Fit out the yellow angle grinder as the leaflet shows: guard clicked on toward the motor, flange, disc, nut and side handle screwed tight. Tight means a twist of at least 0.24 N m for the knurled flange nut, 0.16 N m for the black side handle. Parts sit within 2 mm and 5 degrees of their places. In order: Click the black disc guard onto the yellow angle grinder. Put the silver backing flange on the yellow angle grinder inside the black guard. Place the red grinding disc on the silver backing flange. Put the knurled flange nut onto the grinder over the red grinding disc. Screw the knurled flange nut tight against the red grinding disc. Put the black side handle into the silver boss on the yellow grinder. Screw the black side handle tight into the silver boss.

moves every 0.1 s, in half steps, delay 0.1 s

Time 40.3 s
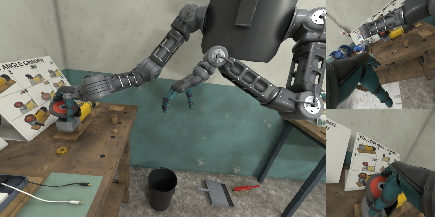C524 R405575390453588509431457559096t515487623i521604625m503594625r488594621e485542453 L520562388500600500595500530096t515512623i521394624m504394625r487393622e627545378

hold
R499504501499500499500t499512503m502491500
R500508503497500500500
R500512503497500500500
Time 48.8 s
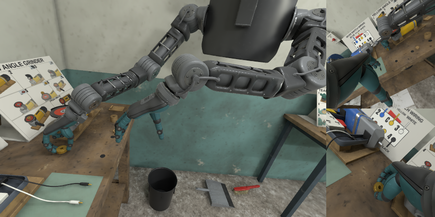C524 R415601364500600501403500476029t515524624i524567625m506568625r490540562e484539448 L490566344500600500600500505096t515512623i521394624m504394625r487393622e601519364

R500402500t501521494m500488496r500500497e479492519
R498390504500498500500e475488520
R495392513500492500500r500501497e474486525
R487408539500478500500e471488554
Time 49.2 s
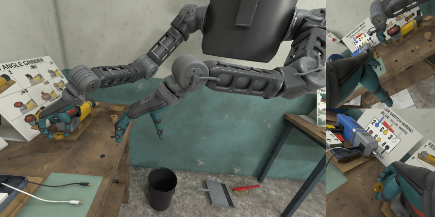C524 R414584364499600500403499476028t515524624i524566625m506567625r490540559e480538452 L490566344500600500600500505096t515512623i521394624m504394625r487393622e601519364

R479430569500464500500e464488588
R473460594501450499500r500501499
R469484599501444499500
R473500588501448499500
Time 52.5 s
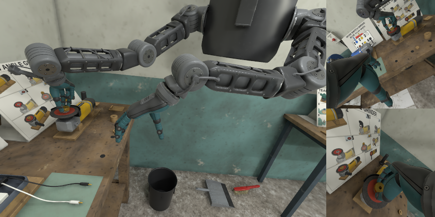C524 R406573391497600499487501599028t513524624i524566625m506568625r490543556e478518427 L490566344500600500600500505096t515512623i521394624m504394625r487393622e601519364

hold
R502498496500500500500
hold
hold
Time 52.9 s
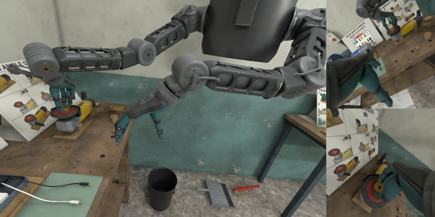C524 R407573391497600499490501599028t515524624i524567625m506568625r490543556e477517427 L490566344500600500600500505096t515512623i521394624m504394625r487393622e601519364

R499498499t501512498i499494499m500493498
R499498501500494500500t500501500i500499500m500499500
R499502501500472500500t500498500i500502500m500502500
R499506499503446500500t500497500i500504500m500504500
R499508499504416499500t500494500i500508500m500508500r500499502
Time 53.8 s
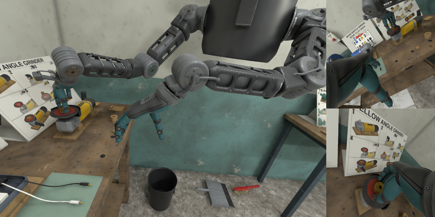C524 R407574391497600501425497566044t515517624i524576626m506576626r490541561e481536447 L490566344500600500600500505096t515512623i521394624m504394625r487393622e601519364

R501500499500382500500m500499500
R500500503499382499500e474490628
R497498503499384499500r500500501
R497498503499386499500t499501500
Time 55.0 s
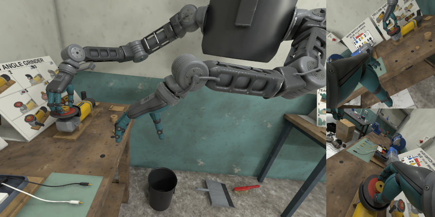C524 R407574391499600498492498400042t515518624i524576626m506575626r490540566e464523484 L490566344500600500600500505096t515512623i521394624m504394625r487393622e601519364

R494498497500402500500e481470373
R497498497501410499500
R503498497501432499500
R500498500501464499500
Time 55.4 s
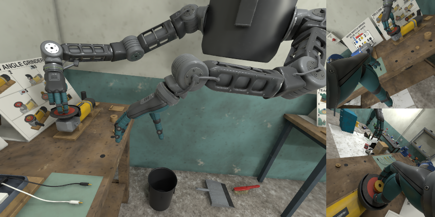C524 R406574391501600497554497416043t515518624i524576626m506575626r490540566e461517462 L490566344500600500600500505096t515512623i521394624m504394625r487393622e601519364

hold
hold
hold
R503500500t500503500i500496500m500496500
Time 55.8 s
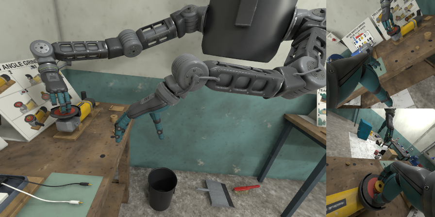C524 R406574391502600498567497426043t515518624i524576626m506575626r490540566e460512454 L490566344500600500600500505096t515512623i521394624m504394625r487393622e601519364

R504500504t500505500i500494500m500494500
R504500504500502500500i500494500
Rt500504500i500494500m500494500
R500500500500502500500t500504500i500494500m501500500
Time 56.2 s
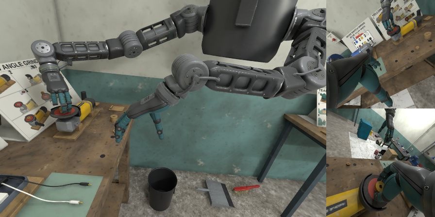C524 R407574391502600498566497425034t515521624i524570626m506571626r490540566e460514456 L490566344500600500600500505096t515512623i521394624m504394625r487393622e601519364

R499500501500506500500t500501500i500494500
R499502501500528500500t501513497i499493498m500492497r500500499
R500502503500556500500t502525493i498487496m499486495r500500497
R500502503499582501500t503531489i497484494m499484494
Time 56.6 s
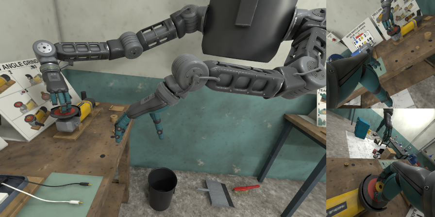C524 R407574391502600498560497420030t515523624i525567626m507570626r490540566e460516459 L490566343500600500600500505096t515512623i521394624m504394625r487393622e601519364

R500500503499598501500t504533487i497482494m499483493r500500497
R501500499497602500500t505536485i497480493m500481492r500500497e545558587
R500500500497602500500r500500497e556564552
R499500499497600500500r500500497
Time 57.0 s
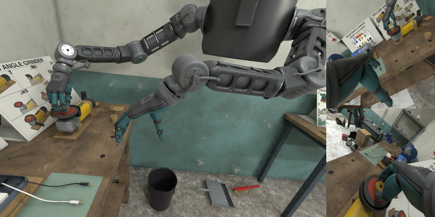C524 R407574391499600498503498400027t515526624i525566626m506569625r490540562e466526480 L490566344500600500600500505096t515512623i521394624m504394625r487393622e601519364

R499500499499600501500m499480492r500501497e545546516
R499498499499602501500
R499500499499608501500
R499500499500616500500r500501498
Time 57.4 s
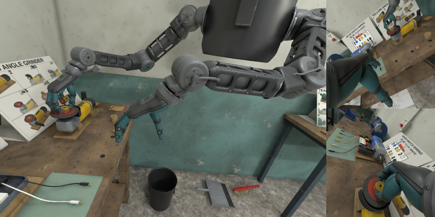C524 R407574391497600498438497422027t515526624i526566626m507569625r490541558e476537483 L490566344500600500600500505096t515512623i521394624m504394625r487393622e601519364

R499498499500624500500
R499498499500628500500
R497498500500628503500r500501499
R497498500501628501500
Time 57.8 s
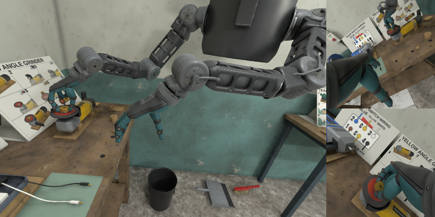C524 R407574390497600499400497494027t515526624i526566626m507569625r490542556e485544466 L490566344500600500600500505096t515512623i521394624m504394625r487393622e601519364

R497498500501624501500
R497498500500620500500
R496498501501610501500
R496498501501596501500
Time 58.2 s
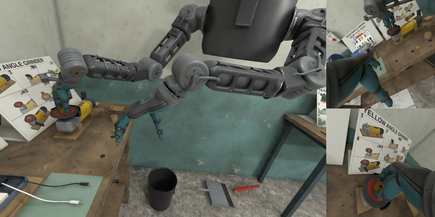C524 R407575390497600502431497572027t515525624i526566625m507569625r490543556e486536440 L490566344500600500600500505096t515512623i521394624m504394625r487393622e601519364

R497498500501572501500t506536485i495481493
R500498500500538500500
hold
R500498500t506531488i497483494m499484493
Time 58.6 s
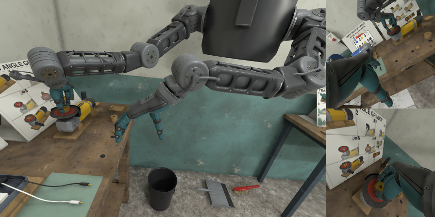C524 R406575391498600504476496597027t515525624i525566625m507569625r490543556e481520425 L490566344500600500600500505096t515512623i521394624m504394625r487393622e601519364

Rt505527491i497485495m499486495
Rt505531489i497483494m499484494
Rt505535486i496481493m499482493
Rt505536485i496480492m500482492
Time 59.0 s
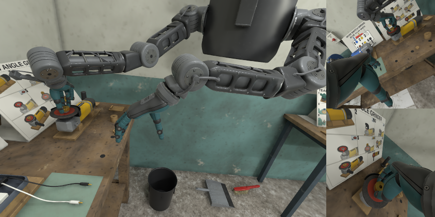C524 R407575391499600503476496597027t516525624i524567626m506568625r490543556e481520425 L490566344500600500600500505096t515512623i521394624m504394625r487393622e601519364

R499496499
Rt504536485
Rt503531489i498482494m500485494
Rt503532487i498481493m499484493
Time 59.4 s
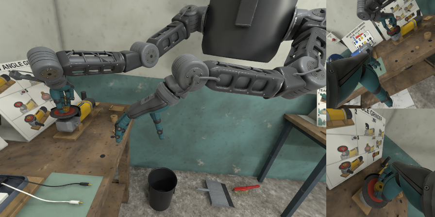C524 R407575391499600503476496597028t517525624i523567625m506568625r490543556e481520425 L490566344500600500600500505096t515512623i521394624m504394625r487393622e601519364

Rt503536485i498479492m499482492
Rt502531488i498482494m500485494
Rt501513497i499493498m501493498
R499496499500496500500t500499500i499501500m501501500
R497496497500476500500t500497500i499503500m500503500
R499496499501448501500t500496500i499504500m500504500
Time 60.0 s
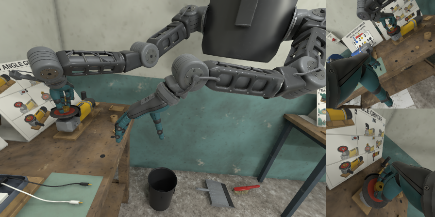C524 R407574391499600503475496597030t517524624i524568626m506569626r490543556e481520425 L490566344500600500600500505096t515512623i521394624m504394625r487393622e601519364

R503500500501422501500t500494500i500506500m500505499r500499504e527590576
R507504502501404499500t499496500i501504500r500497506
R503504503501392499500t499499500m500501500r500497507
R503502503500382500500r500499506
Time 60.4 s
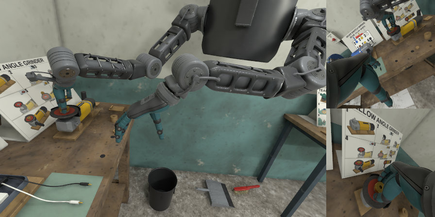C524 R406574390497600503433496574041t516519624i523574626m506575625r490541559e485535439 L490566344500600500600500505096t515512623i521394624m504394625r487393622e601518364

R503500503500378500500e495542636
R501500504500376500500m500499500
R497498503500376500500r500500501
R497498503499376499500r500500501
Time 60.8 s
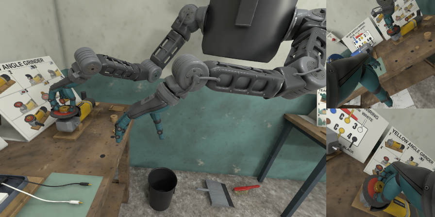C524 R407574390496600501400496499040t516519624i524574625m506574626r490540565e485544464 L490566344500600500600500505096t515512623i521394624m504394625r487393622e601519364

R497498503499380499500
R496498504499388499500
R496498504499394499500
R496500504499398499500
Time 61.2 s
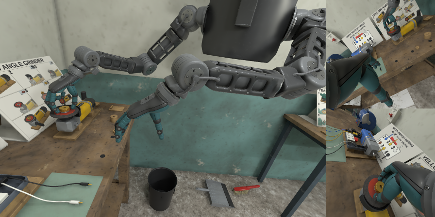C524 R408574390497600499434497425040t516519624i524574625m506574625r490540566e477538482 L490566344500600500600500505096t515512623i521394624m504394625r487393622e601519364

R494498503497400497500
R494498503497400497500
R494498503500396497500t499501500
R496500501501398499500
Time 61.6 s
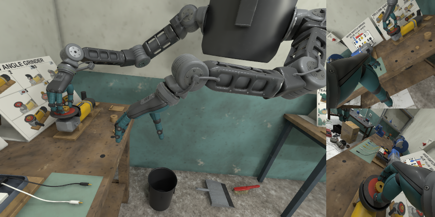C524 R407574391499600498500498400040t516519624i524574625m506574625r490540566e468528480 L490566344500600500600500505096t515512623i521394624m504394625r487393622e601519364

R497498500500408500500
R500498500499430499500
R500498500501462499500
hold
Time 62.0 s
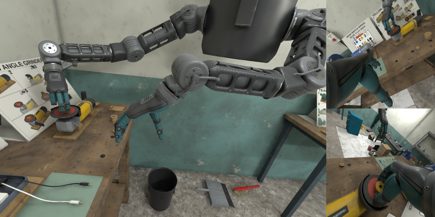C524 R407574391501600497558497419039t515520624i524574625m506574625r490540566e461518461 L490566344500600500600500505096t515512623i521394624m504394625r487393622e601519364

hold
hold
hold
hold
R501502501
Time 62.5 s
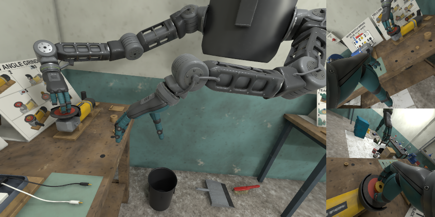C524 R407574391501600498563498422039t515520624i524574625m506574625r490540566e461516457 L490566344500600500600500505096t515512623i521394624m504394625r487393622e601519364

hold
hold
hold
Rt500504500i500495500m500495500
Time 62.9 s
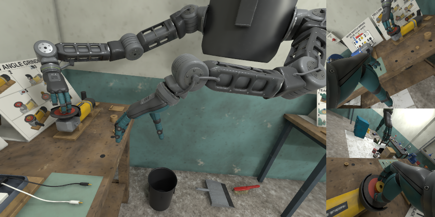C524 R407574391501600498563498422039t515520624i524574625m506574625r490540566e461516458 L490566344500600500600500505096t515512623i521394624m504394625r487393622e601519364

hold
R500500500499502499500t500504500i500495500m500495500
Rt500504500i500495500m500500499
R499500501500502500500t500499500i500494500
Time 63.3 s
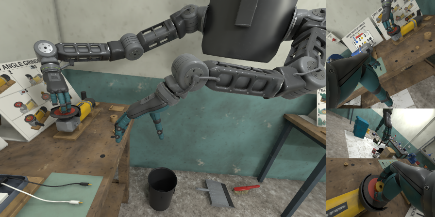C524 R407574391502600497562497422032t515523624i524569626m506570626r490540566e461516458 L490566344500600500600500505096t515512623i521394624m504394625r487393622e601519364

R500502500500506500500t501506499i499496499m500495499
R500502500500528500500t502520495i498490497m500487497r500500497
R499502501500556500500t504534488i498484494m500483494
R500502503499584501500t504538484i498482493m499482492r500500497
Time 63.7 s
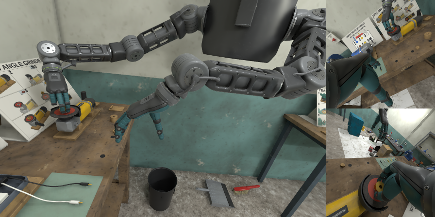C524 R407574391501600498552497414029t515524624i524567625m506569625r490540564e461518461 L490566344500600500600500505096t515512623i521394624m504394625r487393622e601519364

R501500499499600501500t504538484i497480493m499480492r500500497e551572590
R500500500499608501500e564576566
R500500500497608500500r500500497
R499500499497608500500t505537484r500500497e554550529
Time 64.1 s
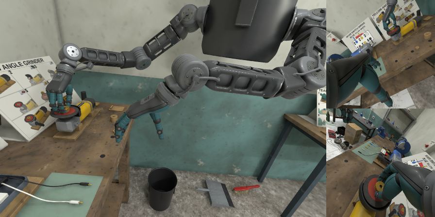C524 R407574391499600498486497401027t514526624i524567625m506569625r490540561e470531478 L490566344500600500600500505096t515512623i521394624m504394625r487393622e601519364

R499500499499606501500
R499500499499606501500r500501498
R499500499499612501500
R499500499500622500500
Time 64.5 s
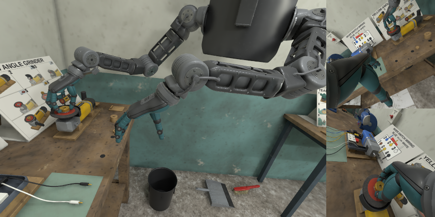C524 R407575391497600498423496437027t515526624i524567625m506569625r490541558e480541479 L490566344500600500600500505096t515512623i521394624m504394625r487393622e601518364

R497500500500628500500r500501499
R497500500500628500500
R497500500501628501500
R497500500501626501500r500501499
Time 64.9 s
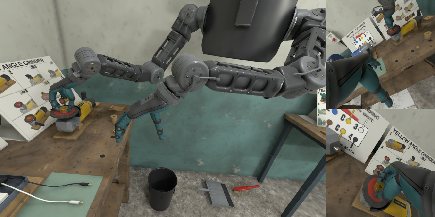C524 R407575390497600500402497519027t515526624i524567625m506569625r490542557e489546459 L490566343500600500600500505096t515512623i521394624m504394625r487393622e601519364

R497500500501620501500
R497500500501612501500
R497498500501598501500
R497498500500584500500
